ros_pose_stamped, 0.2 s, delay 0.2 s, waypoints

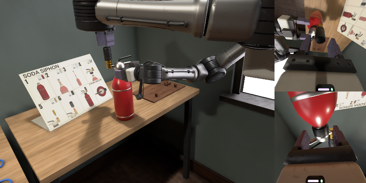R 572 123 245, 99 -9 -14, 9 100 -1, 70. L 634 159 377, 0 0 -100, 100 -9 0, 51. Base. Camera -56 693 518, 64 -65 -40, -73 -67 -8
right_pose: {position: {x: 0.5724, y: 0.1227, z: 0.2454}, orientation: {x: 0.033, y: 0.755, z: -0.032, w: 0.654}}
right_gripper: {position: 0.0696}
left_pose: {position: {x: 0.6343, y: 0.1587, z: 0.3770}, orientation: {x: 0.738, y: 0.675, z: 0.001, w: 0.001}}
left_gripper: {position: 0.0514}
base: {forward: 0.0000, left: 0.0000, turn_left: 0.000}

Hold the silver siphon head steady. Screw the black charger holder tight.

right_pose: {position: {x: 0.6045, y: 0.1204, z: 0.2430}, orientation: {x: 0.033, y: 0.753, z: -0.032, w: 0.657}}
left_pose: {position: {x: 0.6339, y: 0.1582, z: 0.3388}, orientation: {x: 0.739, y: 0.674, z: 0.001, w: 0.000}}
base: {forward: -0.0001, left: -0.0001, turn_left: -0.001}
